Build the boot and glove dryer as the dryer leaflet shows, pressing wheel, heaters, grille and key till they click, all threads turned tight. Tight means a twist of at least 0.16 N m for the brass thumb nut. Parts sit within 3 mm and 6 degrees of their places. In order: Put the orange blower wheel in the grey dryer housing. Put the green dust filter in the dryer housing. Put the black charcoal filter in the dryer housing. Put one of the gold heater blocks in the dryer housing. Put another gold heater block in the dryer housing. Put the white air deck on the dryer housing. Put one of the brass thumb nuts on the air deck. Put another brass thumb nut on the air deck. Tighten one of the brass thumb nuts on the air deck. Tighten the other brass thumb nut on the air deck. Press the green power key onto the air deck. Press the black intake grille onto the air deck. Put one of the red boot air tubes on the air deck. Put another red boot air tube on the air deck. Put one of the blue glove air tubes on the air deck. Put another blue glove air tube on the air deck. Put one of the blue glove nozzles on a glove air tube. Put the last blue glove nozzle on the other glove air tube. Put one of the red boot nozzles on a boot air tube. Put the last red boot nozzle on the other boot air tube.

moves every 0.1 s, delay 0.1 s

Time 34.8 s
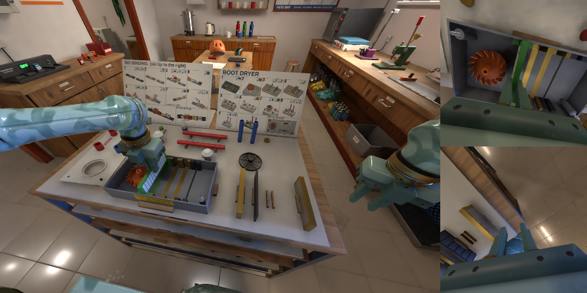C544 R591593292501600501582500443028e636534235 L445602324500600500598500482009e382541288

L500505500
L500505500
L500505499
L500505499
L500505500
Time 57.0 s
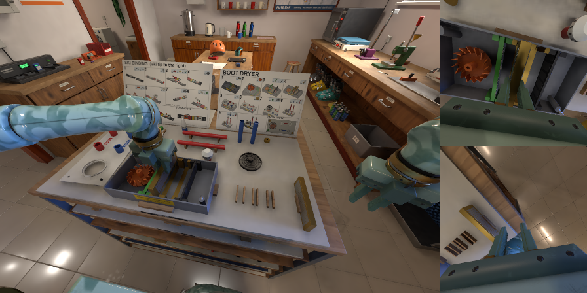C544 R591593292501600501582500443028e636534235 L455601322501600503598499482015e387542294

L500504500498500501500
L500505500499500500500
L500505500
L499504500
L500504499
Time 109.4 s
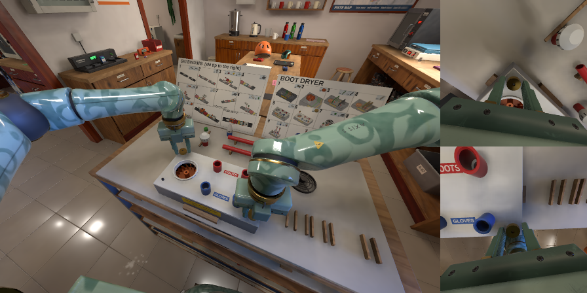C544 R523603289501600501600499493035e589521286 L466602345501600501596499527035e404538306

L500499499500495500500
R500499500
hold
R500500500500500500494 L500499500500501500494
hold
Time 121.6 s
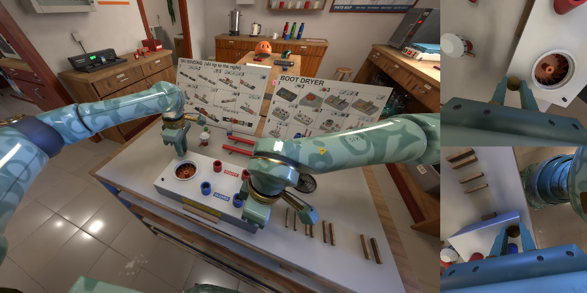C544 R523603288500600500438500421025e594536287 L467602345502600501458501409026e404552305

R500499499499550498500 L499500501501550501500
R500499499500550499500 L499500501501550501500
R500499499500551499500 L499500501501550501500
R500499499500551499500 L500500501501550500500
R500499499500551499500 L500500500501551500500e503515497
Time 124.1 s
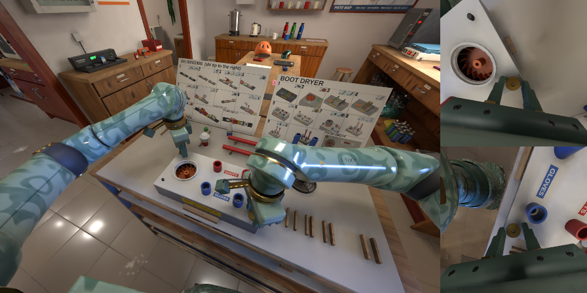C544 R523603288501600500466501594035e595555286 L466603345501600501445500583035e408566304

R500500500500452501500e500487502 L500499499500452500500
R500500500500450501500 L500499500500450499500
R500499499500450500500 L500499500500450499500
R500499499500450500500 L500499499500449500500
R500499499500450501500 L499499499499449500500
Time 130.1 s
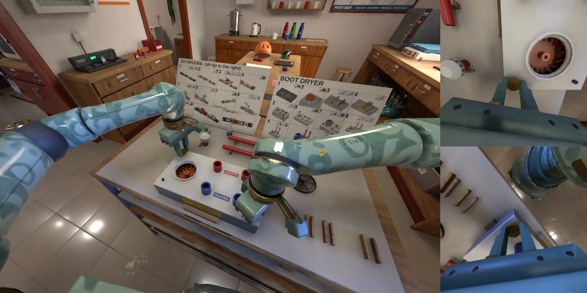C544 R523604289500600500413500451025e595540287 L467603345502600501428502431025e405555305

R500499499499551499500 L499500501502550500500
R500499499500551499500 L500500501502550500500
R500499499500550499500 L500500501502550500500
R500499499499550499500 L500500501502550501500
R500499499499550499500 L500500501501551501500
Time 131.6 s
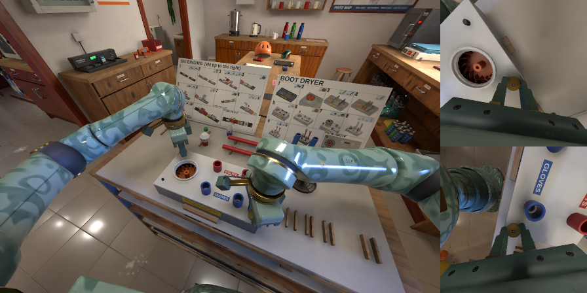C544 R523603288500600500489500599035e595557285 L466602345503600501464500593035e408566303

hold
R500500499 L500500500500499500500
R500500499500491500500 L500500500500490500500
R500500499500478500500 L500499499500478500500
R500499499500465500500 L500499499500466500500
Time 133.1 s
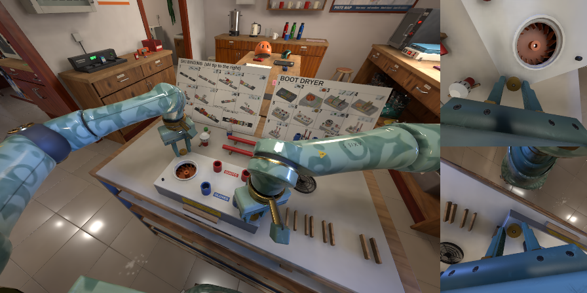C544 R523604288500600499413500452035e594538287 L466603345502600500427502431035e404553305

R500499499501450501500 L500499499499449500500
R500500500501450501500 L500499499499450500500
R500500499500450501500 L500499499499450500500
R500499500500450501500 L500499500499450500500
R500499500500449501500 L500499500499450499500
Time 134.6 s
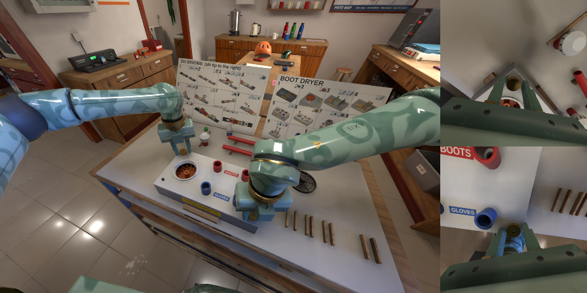C544 R523604288499600499600501509035e589520286 L466603345503600501594496534035e403538306

hold
hold
R500500499500500500494 L500499499500500500494
hold
R500500499500500500494 L500500499500500500494
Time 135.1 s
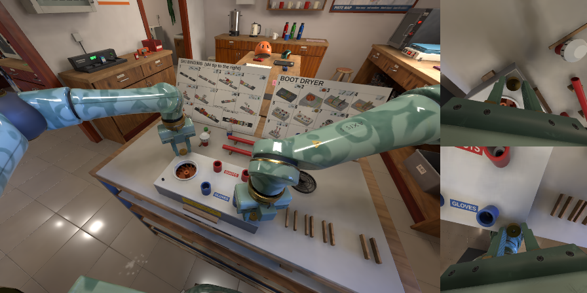C544 R523604288500600499599500511029e589520286 L466603345503600501593496537029e403538306

hold
R500499500500500500494 L500500499500500500494
hold
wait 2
R500499500500501500500 L500500499500501500500
R500499500500510500500 L500500499500510500500
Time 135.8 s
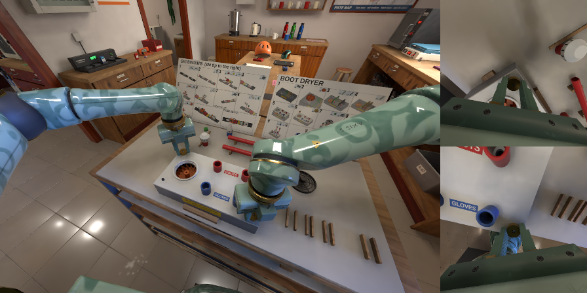C544 R523604288500600499599500511025e589520286 L466603345503600501593496536025e403538306

R500499500500522500500 L500500499500522500500
R500499500500534499500 L500500499501534501500
R500499500500545499500 L500500499501544501500
R500499500500550499500 L500500499501549501500
R501499500500549499500 L500500499501550501500
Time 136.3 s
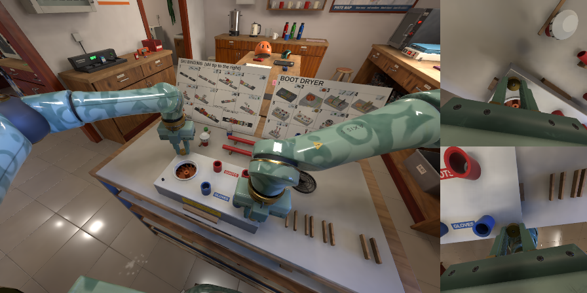C544 R523604288499600499588500453025e591524287 L467603345503600501598497478025e403542306

R501499500499538499500 L500500500501539500500
R501499499499525499500 L500500500501525500500
R501499499500519499500 L500500500501518500500
R501499499500517499500 L500500500501517500500
R501499499499517499500 L500500500501516500500
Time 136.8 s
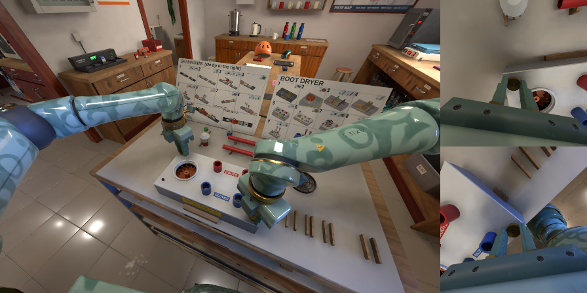C544 R523604288499600500547500412025e592527287 L467603345503600501569498427025e403545306

R501499499499518499500 L500500500501517501500
R501499499499528498500 L500500500502528501500
R501499499499541498500 L500500500502542501500
R501499499499548499500e502516501 L499500500502549501500
R501499499499549499500 L500500500502549500500
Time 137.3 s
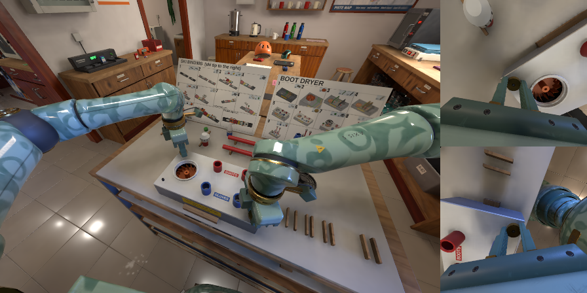C544 R523603288500600500482500402025e593532287 L467602345503600501508500400025e403548305

R501499499499539499500 L500500500502538500500
R501499499499526499500 L500500500502525500500
R501499499499519499500 L500500501502518500500
R501499499499517499500 L500500501502517501500
R501499498499516499500 L500500501502517501500
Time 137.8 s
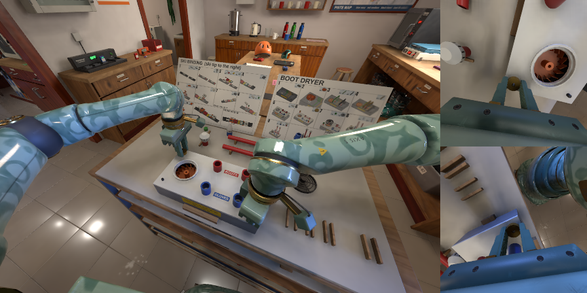C544 R523603288500600500437500422025e594536287 L467602345503600501461502408025e404551305

R501499498499517499500 L500500501501517500500
R501499498499528499500 L500500501502528500500
R501499498499541499500 L500500501502541500500
R501499498499548499500 L500500501502548500500
R501499498499549499500 L500500501503549500500
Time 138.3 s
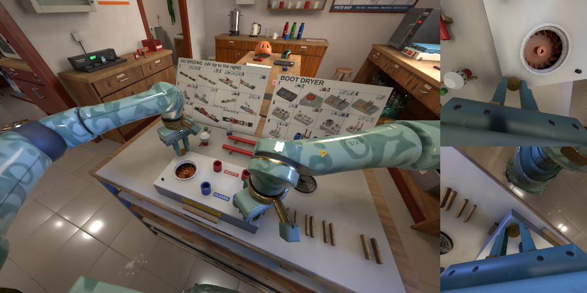C544 R523603288500600500405500469025e595541287 L467602345503600500417503445025e404555305

R500499498499539499500 L500500501503539500500
R500499498499525499500 L500500501502525500500
R500499498499518499500 L500500501501518500500
R500499499499517500500 L500500500501517500500
R500499499499517500500 L500500500501517500500
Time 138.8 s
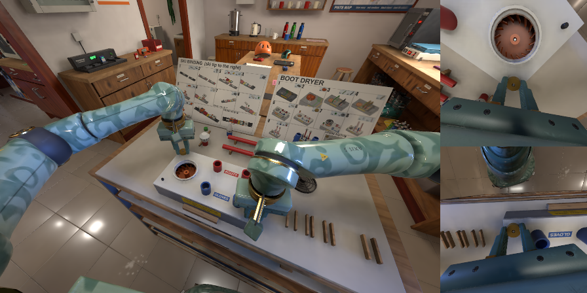C544 R523603288500600500404500527025e595545287 L466602345503600501400503500025e404558304

R500499499499517499500 L500500500501517500500
R500499499499528499500 L500500500502528500500
R500499499499542499500 L500500500502542500500
R500500499499548499500 L500501500501548500500
R500500499499549499500 L500501500501549500500e505514497
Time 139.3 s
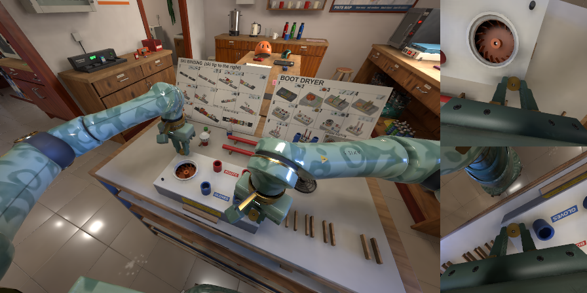C544 R523603288500600500434500575025e595551286 L466602345504600501416502555025e405561304

R500500499499543499500 L500501500502543500500
R500499500499533500500 L500501500502533500500
R500499500499519500500 L500500500501519501500
hold
R500499500499501500500 L500500500501501500500
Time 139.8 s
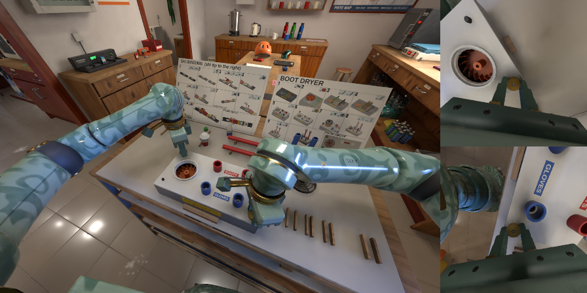C544 R523604288500600500489500599025e595556285 L466603345504600501462500593025e407566303

hold
hold
R500499500499500500510 L500500500500500500510
hold
hold
R500500499500499500500
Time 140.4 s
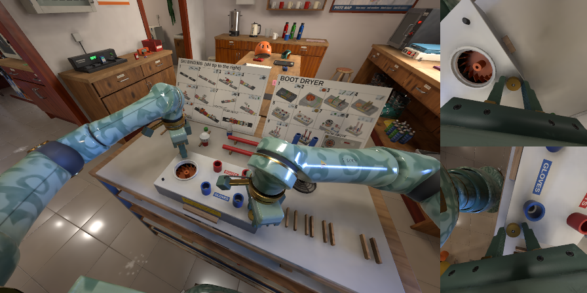C544 R523604288500600499489501599035e595556285 L466603345504600501463500593035e407566303

L501500499500499500500
R500500499500490500500 L500500499500490500500
R500500500500478500500 L500499500500479500500
R500499500500466500500 L500499500499466500500
R499499499500456501500 L500499499499455499500
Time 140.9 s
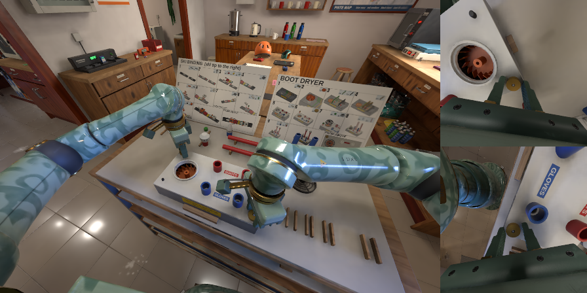C544 R523604288500600499466501594035e595553286 L467603345504600501442501582035e406563304

R500500499501451501500 L500499499499451499500
R500500499501449501500 L500499500499450499500
R500499499500449501500 L500499500498449499500
R500499499500450501500 L500500499498450499500
R500499500501450501500 L500499499498450500500
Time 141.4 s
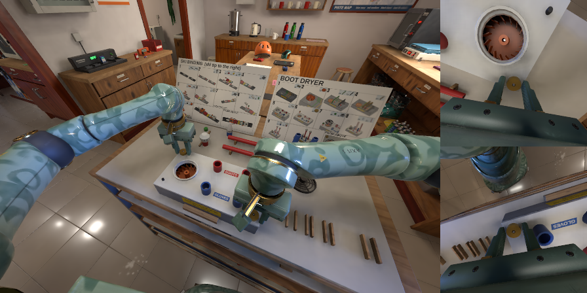C544 R523604288500600499404500527035e595544287 L467603345504600501400504500035e404557304

R500499499501450501500 L500499499498449500500
R500500499501450500500 L500499500499449499500e498494500
R500500500500450500500 L499499500499450499500
R499499500500450501500 L500500499498450500500
R500499499500449501500 L500499499498450500500
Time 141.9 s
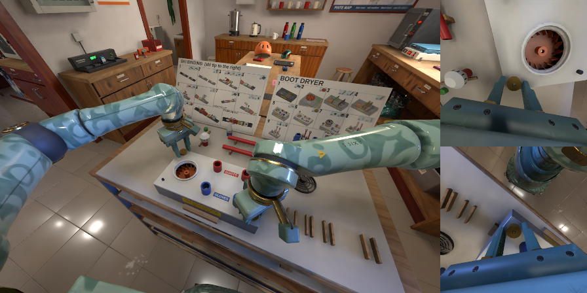C544 R523604289501600500423500436035e594535287 L466603345504600501444503417035e403552305

R501500499501449501500 L501499500499450499500
R500499499501450501500 L500499500499449499500
R499499499500450501500 L500499499498449499500
R500500500500450501500 L500499499498450499500
R500500500500450501500 L500500499498450500500
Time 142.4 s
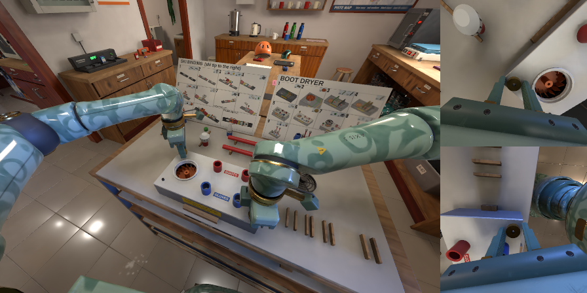C544 R523604288499600500510500401035e593528287 L467603345504600501537499407035e403547305

R500499499500449501500 L500499500498450500500
R500499499501450501500 L500499500499450499500
R500500499501450501500 L500500499499449499500
R500500500500449500500 L500499499498450499500
R500499500500450500500 L500499500498451499500
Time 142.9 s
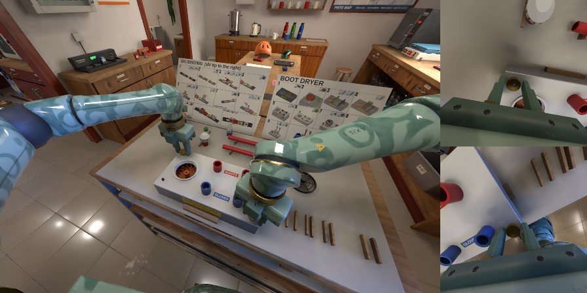C544 R523604288499600500588501452035e590522287 L467603345504600502597496478035e403542305

R499499500500458501500 L500500500499457500500
R500500499500467501500 L500499499499467500500
R500500499500481500500 L500499499499481500500
R500499499500493500500
hold
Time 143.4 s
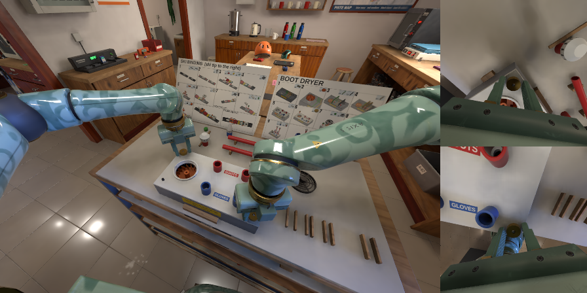C544 R523604288499600499599501511035e589520286 L466603345504600501593496538035e403539306

hold
R500500499500501500494 L500499499500500500494
hold
R500499500500500500494
R500499500 L500500500500500500494
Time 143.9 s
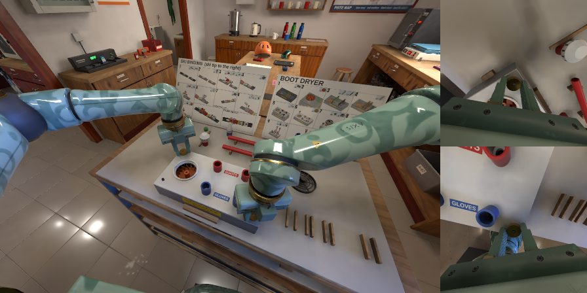C544 R523604288499600499599501511026e589520286 L466603345504600501593496538029e403539306

R500499500501500500494
L500500500500500500494
hold
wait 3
R500499500500501500500 L500500500501501500500
R500499500500510500500 L500500500501510500500
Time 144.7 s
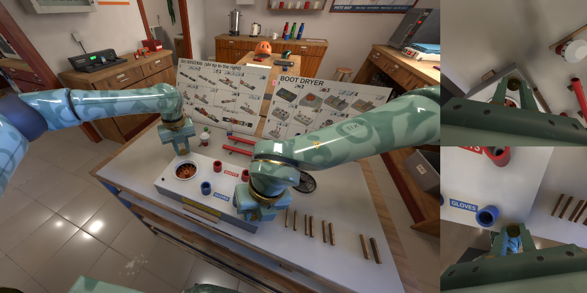C544 R523604288499600499599501511025e589520286 L466603345504600501593496537025e403539306

R500499500500522500500 L500500500501522500500
R500499500500534499500 L500500500501534500500
R500499500499544499500 L500500500502544500500
R500499500499549499500 L500500500502549500500
R501499500499551498500 L500500500502550500500
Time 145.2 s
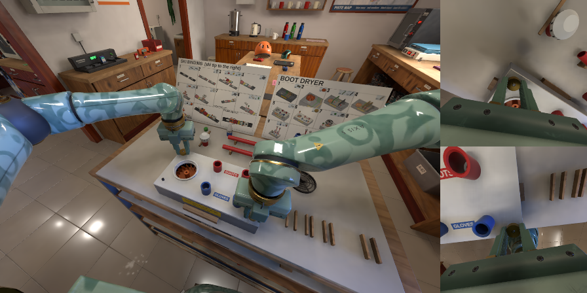C544 R523604288499600499589501454025e591524287 L467603345504600501598496479025e403543305

R501499500499551498500 L500500500502551500500
R501499500499550499500 L500500500502551500500
R501499499499550499500 L500500500502550501500
R501499499499551498500 L500500500502550501500
R501499499498551498500 L500500500502550501500
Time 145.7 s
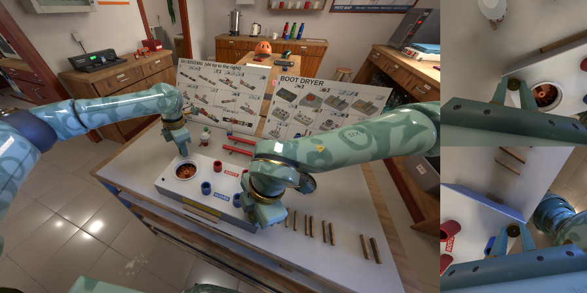C544 R522604288499600500511500401025e593530287 L467603345504600500537499407025e403548305

R501499499498551499500 L500500500503551500500
R501499499499550499500 L500500500503551500500
R501499499498550499500 L500500500503550501500
R501499498498551499500 L500500500503550501500
R501499498498550499500 L500500500502550500500
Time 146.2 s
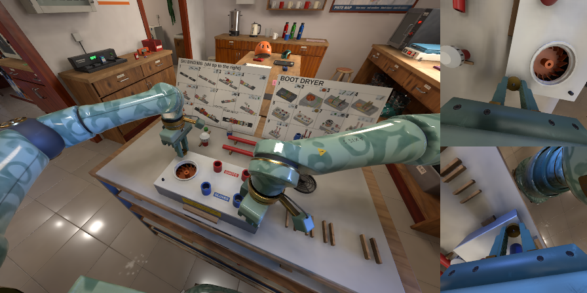C544 R523604289499600499424499435025e595537287 L467603345504600500444502417025e404553305

R501499498498539499500 L500500500502539500500
R500499498499525499500 L500500500502525500500
R500499499500500500500 L500499499500500500500
hold
hold
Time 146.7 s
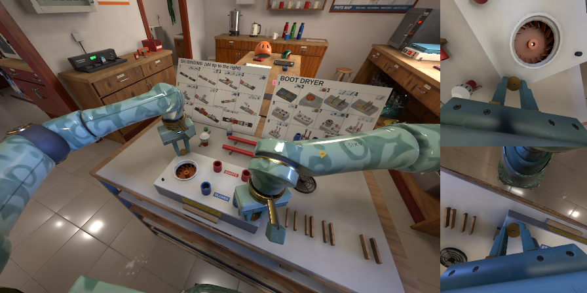C544 R523604289499600499404499472025e595539287 L467603345503600500415503447025e404555305

hold
hold
L500499499500500500500
L500499499500504500500
L500499499500509500500
L500499499500512500500
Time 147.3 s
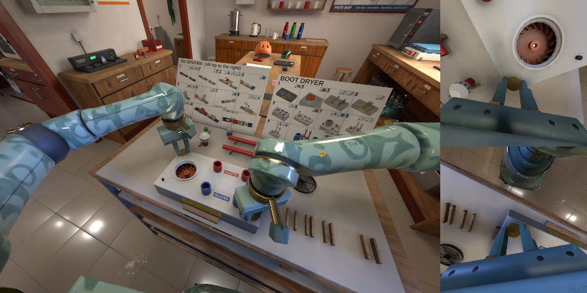C544 R523604289499600499404499471025e595539287 L466603345503600500414503450025e404555305

L500499499500511500500
L500499499501507500500
hold
L500499499500502500500
hold
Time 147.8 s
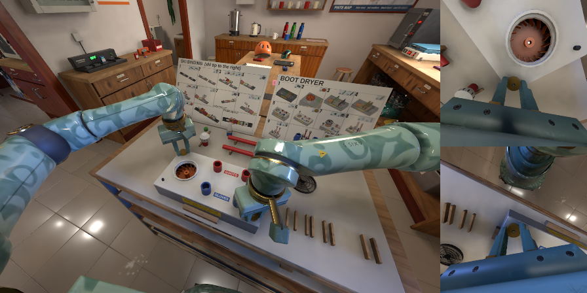C544 R523604289499600499404499471025e595539287 L467603345503600500408503460025e404556305

hold
R500499499500512500500
R500499499500527500500
R500499499499540499500
R500499499499548499500
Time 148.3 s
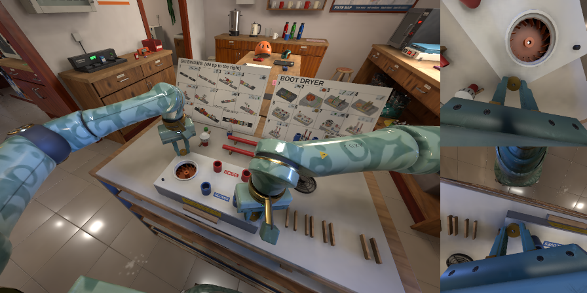C544 R523604288499600499402499518025e595543287 L466603345503600500408503461025e404556305

R500500500499552499500
R500500500499551499500
R500500500499539499500
R499500500499525499500
R499500500499519499500
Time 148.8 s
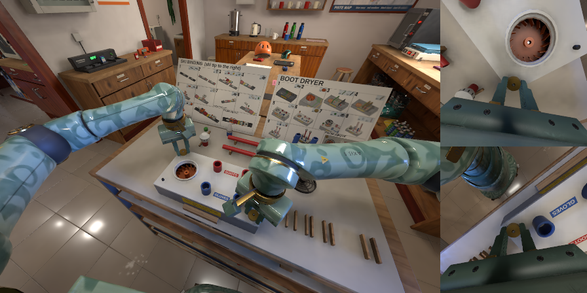C544 R523604288499600499436500577025e596550286 L466603345503600500408503461025e404556305

R499499500500517500500
R500500499500500500500 L500499499500500500500
hold
hold
hold
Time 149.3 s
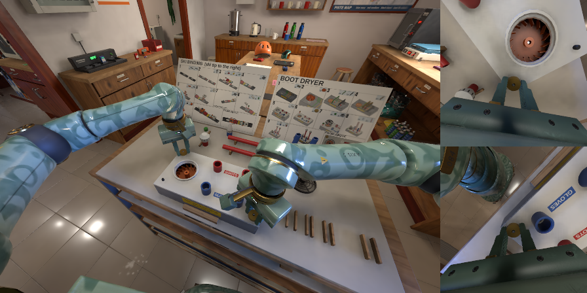C544 R523604288499600499442500581025e596550286 L466603345503600500408503461025e404556305

hold
R500500500500500500500
R500500500500504500500
R500500500500509500500
R500500500500512500500
R500500500500511500500
R500499500500507500500
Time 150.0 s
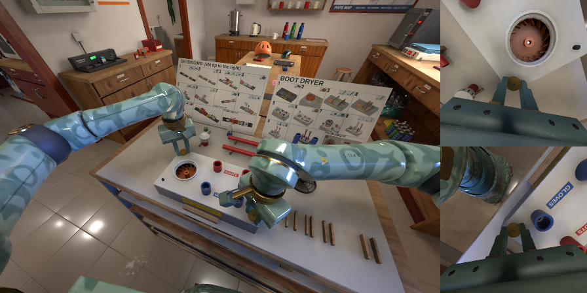C544 R523604288499600499452500588025e596552286 L466603345503600500408503461025e404556305

hold
hold
R499499500500501500510 L500499499500500500510
hold
hold
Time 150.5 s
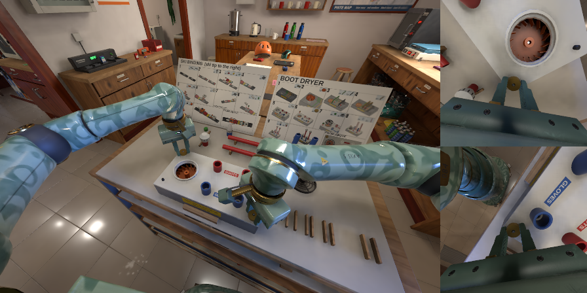C544 R523604289499600499455500590035e596552286 L467603345503600500408503461035e404556305

hold
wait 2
R500500499 L499500500
hold
R500499499 L500498500
R501493499 L500492500
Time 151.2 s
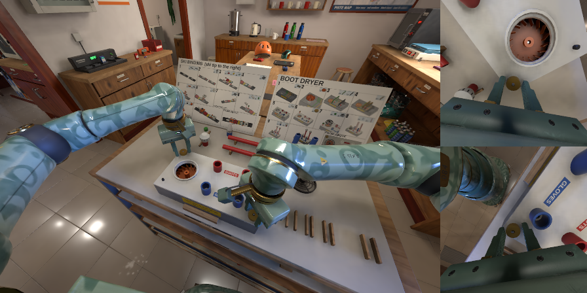C544 R523604288499600499456500590035e596552286 L466603345503600500408502461035e404555305

R502486500500501500500 L501485500500499500500
R509482502500504499500 L502484503499493499500
R520482505500508499500 L503486509498487498500
R534489509500513500500 L505491513497480497500
R546496512500518500500 L507496516497475496500
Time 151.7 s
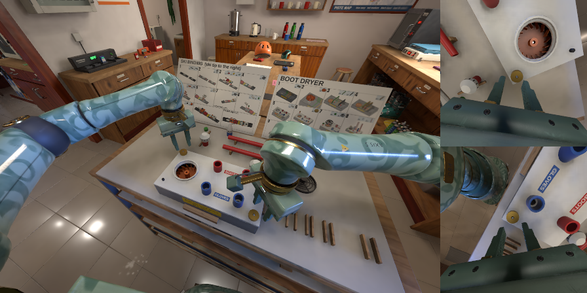C544 R532596291499600499467500595035e604547281 L468596349506600498418503443035e407551307

R550500513500520499500 L508499517497474496500
R550501513500520499500 L507500517497474496500
R550501514500521499500 L506500517497474495500
R551501514500521499500 L506500517498474495500
R551501514501521499500 L506500518498473496500
